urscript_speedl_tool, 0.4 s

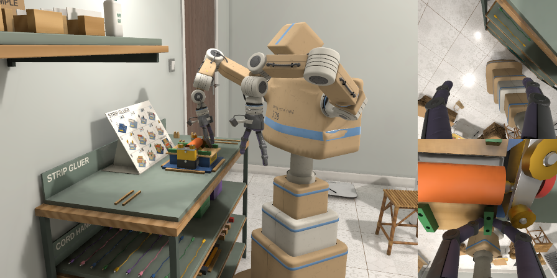R 7 449 1701, 25 97 -7, 29 0 96, 11, tips 0 -12 146, 0 15 146. L 148 360 1204, 0 100 0, -42 0 91, 126, tips 0 75 146, 0 -74 147. Base. Camera 1354, 0 24 97, 100 1 0

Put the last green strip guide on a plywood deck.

speedl(in_tool([0.000, -0.001, 0.004, 0.00, 0.00, 0.00]), a=5) # right
rq_move(217) # right
set_thumb([0.000, -0.035, 0.011]) # right
set_index([0.000, 0.047, 0.016]) # right
speedl(in_tool([0.000, 0.000, 0.000, 0.00, 0.00, 0.00]), a=5) # left
rq_move(0) # left
set_thumb([0.000, 0.000, 0.000]) # left
set_index([0.000, 0.000, 0.000]) # left
set_base([0.000, 0.000, 0.000])
